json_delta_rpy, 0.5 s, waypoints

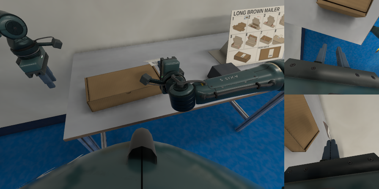R 514 -72 194, 96 14 -24, 23 5 97, 0. L 467 350 147, 0 -1 -100, -94 -33 1, 28. Base. Head 0 50. Camera 106 0 500, 64 0 -77, 0 -100 0

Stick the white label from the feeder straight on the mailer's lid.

{"right": {"position": {"x": -2.4, "y": 114.6, "z": -12.8}, "rotation": {"roll": 0.0, "pitch": 0.9, "yaw": 1.4}}, "left": {"position": {"x": 0.0, "y": 0.1, "z": -0.1}}}
